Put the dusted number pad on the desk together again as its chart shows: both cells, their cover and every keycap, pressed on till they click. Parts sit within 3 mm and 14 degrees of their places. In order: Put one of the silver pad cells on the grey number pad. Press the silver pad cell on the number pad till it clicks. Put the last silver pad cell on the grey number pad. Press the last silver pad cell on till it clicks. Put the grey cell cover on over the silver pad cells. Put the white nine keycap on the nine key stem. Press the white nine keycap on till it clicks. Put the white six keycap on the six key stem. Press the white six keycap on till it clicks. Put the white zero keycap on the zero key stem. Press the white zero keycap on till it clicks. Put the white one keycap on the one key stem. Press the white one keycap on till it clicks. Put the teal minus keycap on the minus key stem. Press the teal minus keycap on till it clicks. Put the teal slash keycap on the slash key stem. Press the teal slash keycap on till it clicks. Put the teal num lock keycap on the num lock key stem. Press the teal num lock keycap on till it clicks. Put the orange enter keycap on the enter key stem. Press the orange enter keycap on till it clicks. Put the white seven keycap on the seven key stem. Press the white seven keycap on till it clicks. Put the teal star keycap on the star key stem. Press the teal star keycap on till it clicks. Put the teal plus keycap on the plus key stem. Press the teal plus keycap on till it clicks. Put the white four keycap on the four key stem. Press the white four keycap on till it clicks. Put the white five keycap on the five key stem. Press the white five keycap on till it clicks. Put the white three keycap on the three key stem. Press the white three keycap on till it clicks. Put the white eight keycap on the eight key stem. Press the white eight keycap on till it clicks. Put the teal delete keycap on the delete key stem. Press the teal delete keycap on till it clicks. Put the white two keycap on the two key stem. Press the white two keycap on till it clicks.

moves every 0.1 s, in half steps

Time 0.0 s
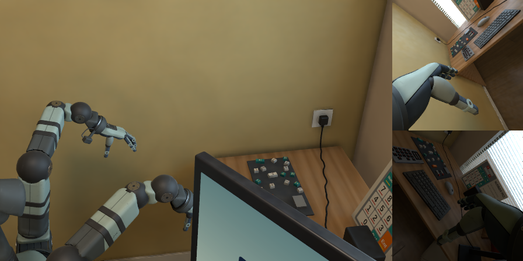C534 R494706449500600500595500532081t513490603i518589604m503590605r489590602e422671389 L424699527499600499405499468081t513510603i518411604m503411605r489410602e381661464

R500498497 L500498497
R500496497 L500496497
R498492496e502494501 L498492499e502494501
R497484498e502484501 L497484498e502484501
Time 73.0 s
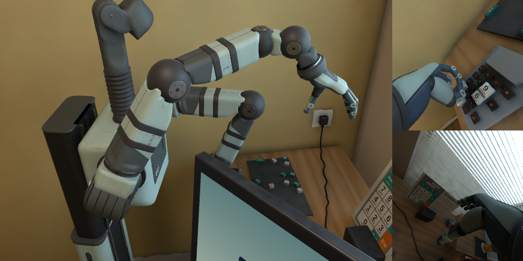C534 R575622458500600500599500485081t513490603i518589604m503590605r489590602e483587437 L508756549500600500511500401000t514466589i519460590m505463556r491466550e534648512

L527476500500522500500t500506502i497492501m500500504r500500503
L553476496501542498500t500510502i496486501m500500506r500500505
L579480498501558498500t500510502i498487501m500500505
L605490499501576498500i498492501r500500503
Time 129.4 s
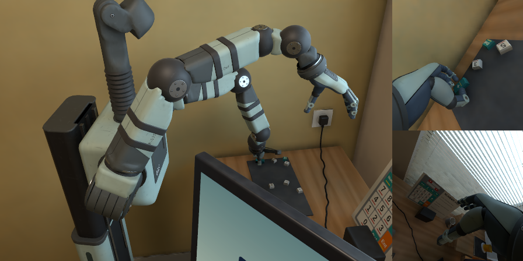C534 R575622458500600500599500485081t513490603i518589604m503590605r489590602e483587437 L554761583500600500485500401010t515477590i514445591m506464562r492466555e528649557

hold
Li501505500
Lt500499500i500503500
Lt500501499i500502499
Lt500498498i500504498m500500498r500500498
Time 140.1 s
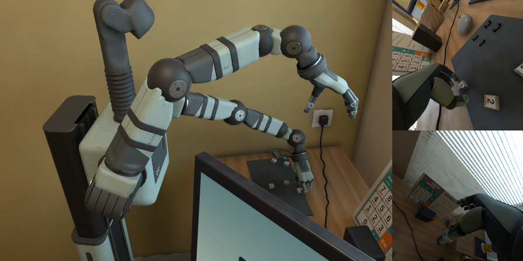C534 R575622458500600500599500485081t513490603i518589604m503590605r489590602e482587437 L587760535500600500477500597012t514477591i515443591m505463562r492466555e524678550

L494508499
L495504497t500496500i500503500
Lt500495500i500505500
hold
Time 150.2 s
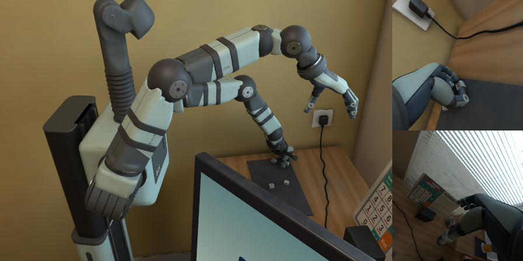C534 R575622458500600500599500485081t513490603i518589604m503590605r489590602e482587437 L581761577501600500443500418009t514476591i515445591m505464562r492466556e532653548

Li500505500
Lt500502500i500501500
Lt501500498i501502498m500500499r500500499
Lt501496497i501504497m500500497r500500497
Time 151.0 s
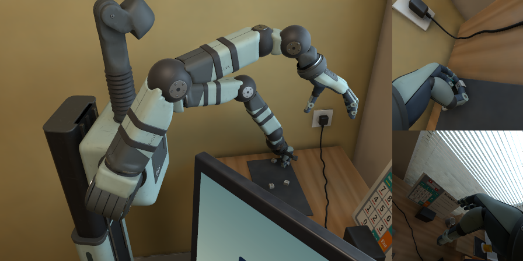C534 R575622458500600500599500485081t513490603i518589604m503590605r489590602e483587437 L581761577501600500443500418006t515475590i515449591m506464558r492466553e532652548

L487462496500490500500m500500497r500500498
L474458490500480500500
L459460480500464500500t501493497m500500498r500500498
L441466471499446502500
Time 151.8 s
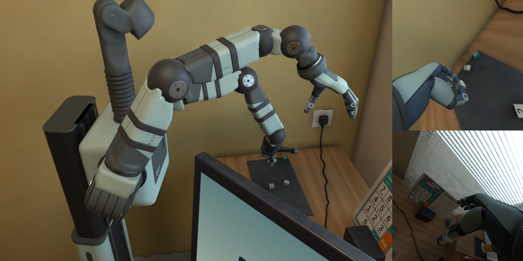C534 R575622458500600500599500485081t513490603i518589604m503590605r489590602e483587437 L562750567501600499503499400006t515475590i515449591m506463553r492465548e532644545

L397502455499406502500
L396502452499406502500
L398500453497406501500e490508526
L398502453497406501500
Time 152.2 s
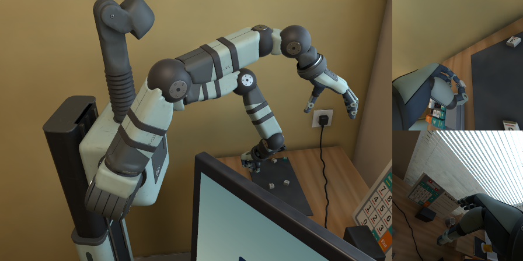C534 R575622458500600500599500485081t513490603i518589604m503590605r489590602e483587437 L539750556501600500570499428006t515475590i515449591m506462553r492464547e531646549

L400502454497406501500
L401504457499410502500
L413506460497420501500
L426508465497432501500
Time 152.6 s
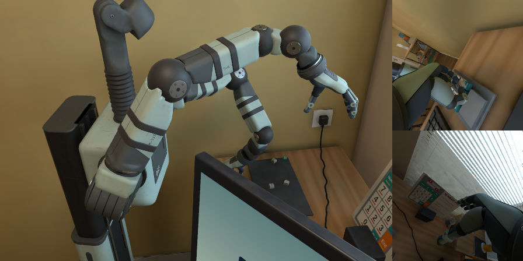C534 R575622458500600500599500485081t513490603i518589604m503590605r489590602e483587437 L520751547501600500598499483006t515475590i515449591m506462553r492464547e525649564

L448508475497450501500
L466506484499468502500e475518533
L483502490e485516517
L493500497499496502500e496508505
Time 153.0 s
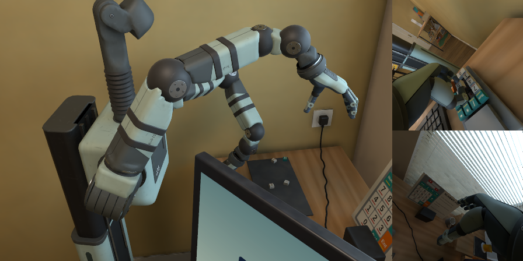C534 R575622458500600500599500485081t513490603i518589604m503590605r489590602e483587437 L513752543500600500600500508006t515475590i515449591m506462553r492464547e519653571

hold
hold
L498508499501498498500
L496518498501496498500
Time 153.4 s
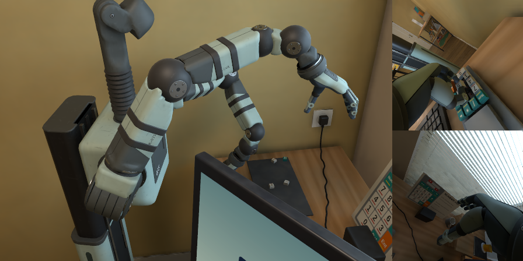C534 R575622458500600500599500485081t513490603i518589604m503590605r489590602e483587437 L513753543500600500600500509006t515475590i515449591m506462553r492464547e519653571

L496520498
L498514499
L498508499
L496506498t500495498i500505498
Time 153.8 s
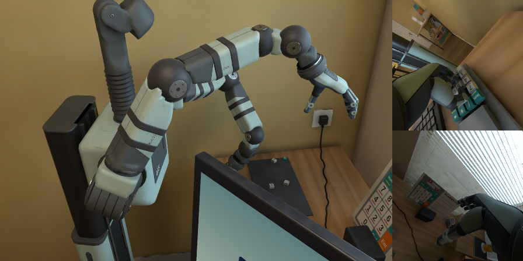C534 R575622458500600500599500485081t513490603i518589604m503590605r489590602e483587437 L513757543500600500599500511006t515475590i515449591m506462553r492464547e519655570

Lt500498499i500502499
Lt500501500i500499500
hold
Lt500501500i500498500
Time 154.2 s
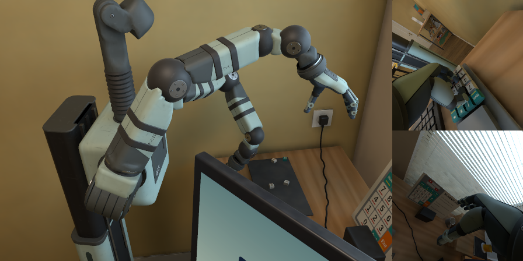C534 R575622458500600500599500485081t513490603i518589604m503590605r489590602e483587437 L513757543500600500599500510007t515475590i515449591m506462553r492464547e520655570

L498500499t500501500i500497501
L498498499t500502500
L496492498i500496501
L496484498t500498500i499498501m500501509r500502508
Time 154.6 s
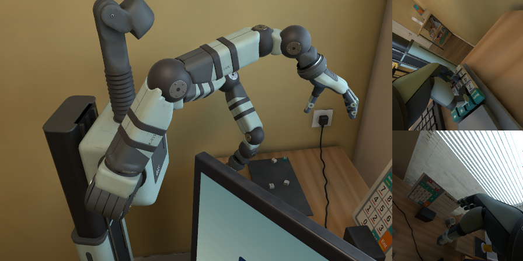C534 R575622458500600500599500485081t513490603i518589604m503590605r489590602e483587437 L513756543500600500599500510010t515478590i515447591m506462553r492464547e520655570

Lt500495500i499500500
L499494497i499500500
Lt500496500
hold
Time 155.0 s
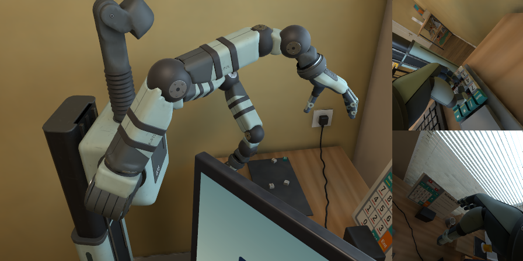C534 R575622458500600500599500485081t513490603i518589604m503590605r489590602e483587437 L513755543500600500599500510005t515472591i515446592m506464562r492466555e519654571

L498498499
Lt500498500
Lt500498500
Lt500498500
Lt500498500
Lt500497500
hold
Lt499498500
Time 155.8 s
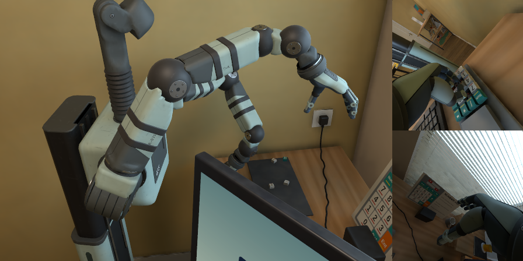C534 R575622458500600500599500485081t513490603i518589604m503590605r489590602e483587437 L513755543500600500599500510000t515468591i515446592m506464562r492466555e519654571

Lt499497500
Lt500497500
Lt500497500
Lt500501499i500502499
Lt501498498i501505498m500500499r500500499
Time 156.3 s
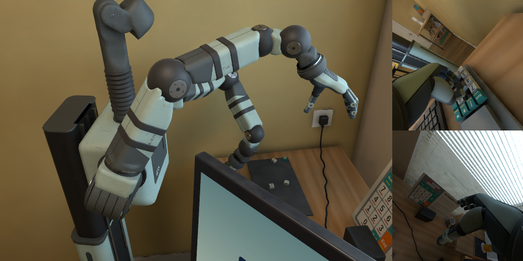C534 R575622458500600500599500485081t513490603i518589604m503590605r489590602e483587437 L513755543500600500599500510000t514465591i515446592m506464562r492466555e519654571

Lt500498500i500503500m500500501r500500501
Li500504501r500500501
Li501504501
Li501505500
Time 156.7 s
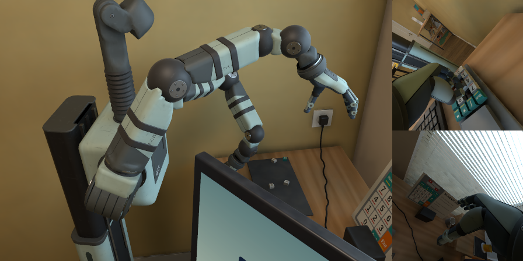C534 R575622458500600500599500485081t513490603i518589604m503590605r489590602e483587437 L513755543500600500599500510000t515463591i515451592m506464563r492466556e519654571

Li501505500
L498504499i500505500
L498512499t500498499i500502499m500500499r500500499
L499516497t500497498i500502498m500500498r500500497
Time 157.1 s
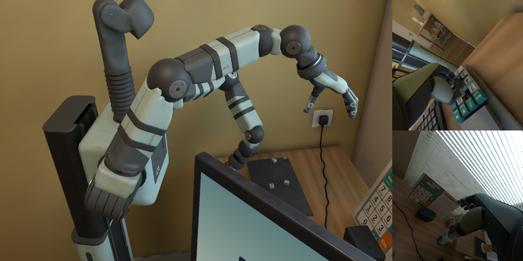C534 R574622458500600500599500485081t513490603i518589604m503590605r489590602e483587437 L513756543500600500599500511000t514464591i516455592m506464563r492466556e519654571

L499520497t501494497i501504498m500500497
L498518499t501493497i501506497m500500497r500500497
Li501506498m500500497
L498516499m500500497r500500498
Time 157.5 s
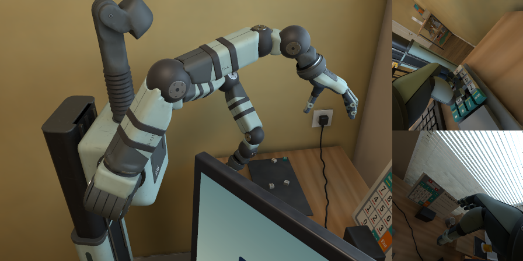C534 R574622458500600500599500485081t513490603i518589604m503590605r489590602e483587437 L513756542500600500599500511000t515463589i516455590m506463558r492466552e520655570

Lr500500498
L498514499m500500497r500500498
L497504501r500500498
L497494501m500500497r500500498
L497486501r500499498
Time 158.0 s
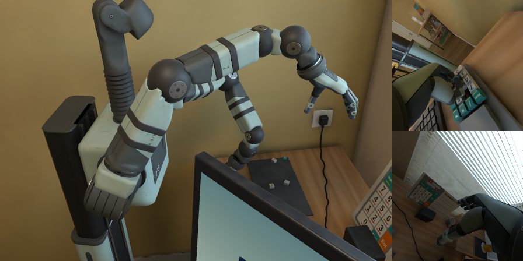C534 R575622458500600500599500485081t513490603i518589604m503590605r489590602e483587437 L513756543500600500599500511000t514463590i516455591m506463555r492466549e519655571

L499478502
L508478506t500499498i500502499m500500501r500500501
L522484515t500508500i499495500m500500505r500501505
L546488529500504500500t500514501i499490501m500500507r500501507
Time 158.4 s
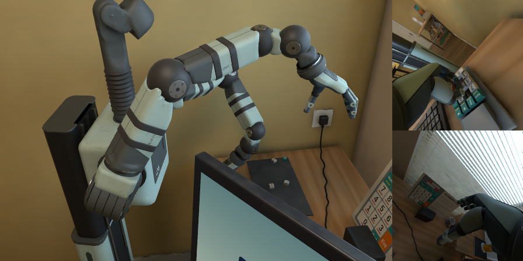C534 R574621458500600500599500485081t513490603i518589604m503590605r489590602e483587437 L515752545501600500599499510000t514465590i516454591m506464555r492466550e519652572

L568490544500508500500t500513502i499490501m499500506
L588494558500520500500t500508501i499494500m499500504
L601498566500532500500t500503500m500500502
L608498570503550499500t500501499
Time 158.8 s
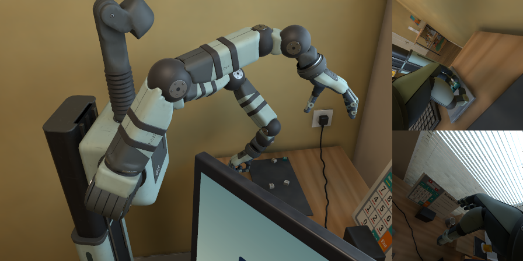C534 R575622458500600500599500485081t513490603i518589604m503590605r489590602e483587437 L530751555500600499600500501010t514477591i514444592m505464562r492466555e525651562

L609498572503564499500
L612498572503572499500
L608502570501574498500
L598508560501570498500
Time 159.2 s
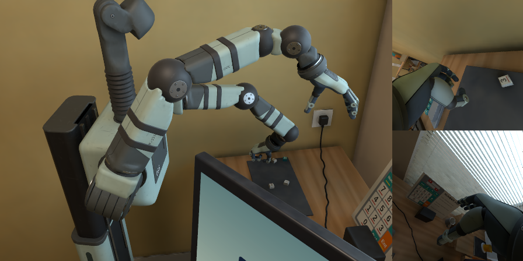C534 R575622458500600500599500485081t513490603i518589604m503590605r489590602e482587437 L556752572500600499588500452011t514477590i514444591m505464562r492466555e533659541

L580514550503560499500
L557516534503542499500
L533514523501528498500
L513508511501514498500
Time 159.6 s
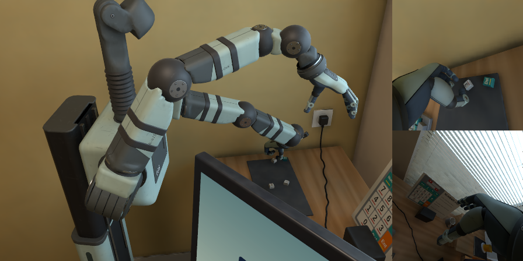C534 R575622458500600500599500485081t513490603i518589604m503590605r489590602e482587437 L569755581500600499568500426011t514477590i514444591m505464562r492466555e531672536

hold
hold
hold
hold
hold
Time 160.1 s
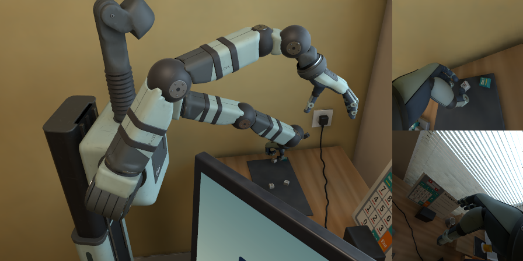C534 R575622458500600500599500485081t513490603i518589604m503590605r489590602e482587437 L570755581500600500566500425011t514477590i514444591m505464562r492466555e530673536

L493496501
hold
hold
L495496497
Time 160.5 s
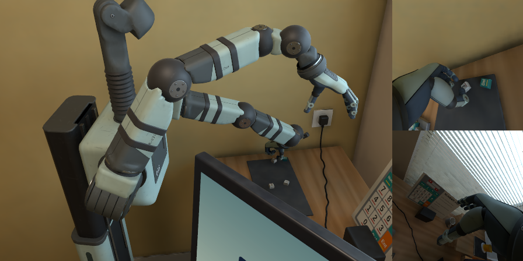C534 R575622458500600500599500485081t513490603i518589604m503590605r489590602e482587437 L569755582501600500566500425011t514477590i514444591m505464562r492466555e530672536

hold
L496498498
L493506501500502500500
L489516504500504500500
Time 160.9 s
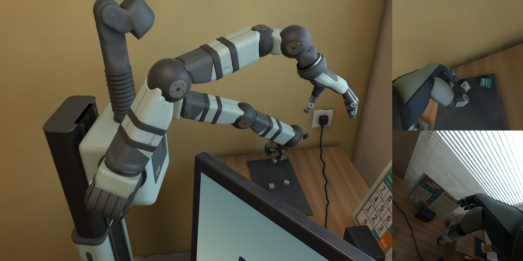C534 R575622458500600500599500485081t513490603i518589604m503590605r489590602e482587437 L569756582500600500566500424011t514477590i514444591m505464562r492466555e530673536

L492520503
L496518500
L495512497
L495506497t500498500i500502500
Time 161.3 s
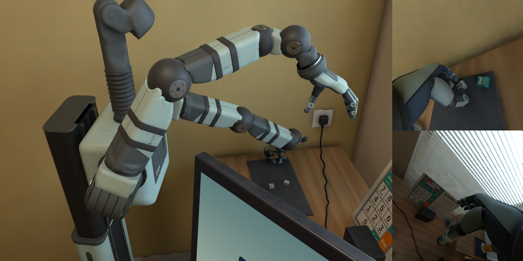C534 R575622458500600500599500485081t513490603i518589604m503590605r489590602e482587437 L568760583500600500565500424011t514477590i514444591m505464562r492466555e529677537

Lt500495500i500505500
hold
Li500505500
Lt500502500i500501500
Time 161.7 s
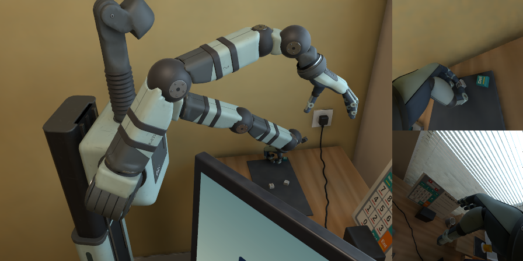C534 R575622458500600500599500485081t513490603i518589604m503590605r489590602e482587437 L568761582500600500565500424006t514474591i515448592m505464562r492466555e528677537

Lt501499498i501503498m500500499r500500499
Lt501496497i501505497m500500497r500500497
Lt501495497i501505497
L496494498t500494498i501506498m500500497r500500498
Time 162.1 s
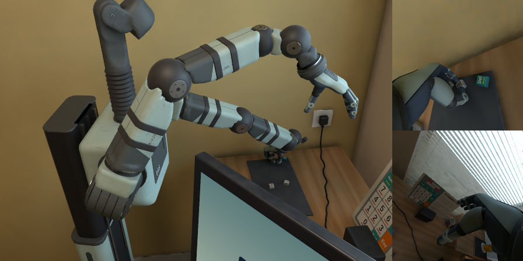C534 R575622458500600500599500485081t513490603i518589604m503590605r489590602e482587437 L568761582500600500565500424006t515475590i515449591m506464559r492466553e528677537

L496486498m500500497r500500498
L496474498t500493498r500500498
L497464496500508500500i501507497m500500497r500500498
L498458490500520500500
